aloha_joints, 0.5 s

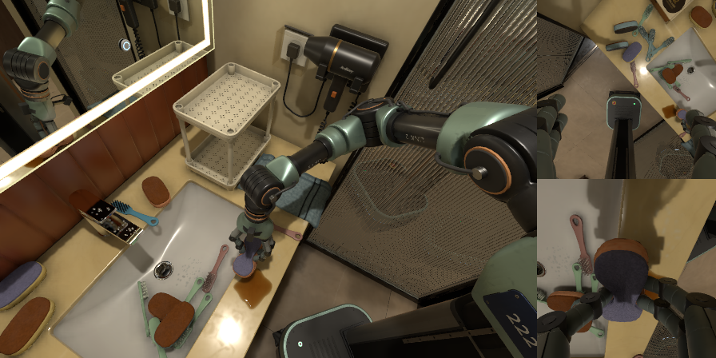R joints -22 54 113 -119 73 50, 352 -365 896, 10 24 -97, -83 55 5, 28, tips 0 -24 145, 12 23 147, -12 18 146. L joints 106 -22 10 7 -115 114, 623 -5 1355, 0 0 -100, 0 -100 0, 126, tips 0 75 145, 12 -74 147, -12 -74 147. Torso joints 822. Camera 455 -145 1561, -27 -53 -80, -95 29 12
[1.852, -0.389, 0.182, 0.115, -2.013, 1.995, 1.00, 0.000, 0.075, 0.145, 0.012, -0.074, 0.147, -0.012, -0.074, 0.147, -0.390, 0.942, 1.976, -2.085, 1.269, 0.876, 0.22, 0.000, -0.024, 0.145, 0.012, 0.023, 0.147, -0.012, 0.018, 0.146, 0.822]

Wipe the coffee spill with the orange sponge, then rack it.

[1.849, -0.389, 0.187, 0.114, -2.015, 1.995, 1.00, 0.000, 0.075, 0.145, 0.012, -0.074, 0.147, -0.012, -0.074, 0.147, -0.608, 0.960, 2.018, -2.002, 1.071, 0.537, 0.08, 0.000, -0.014, 0.142, 0.012, 0.016, 0.145, -0.012, 0.011, 0.144, 0.822]
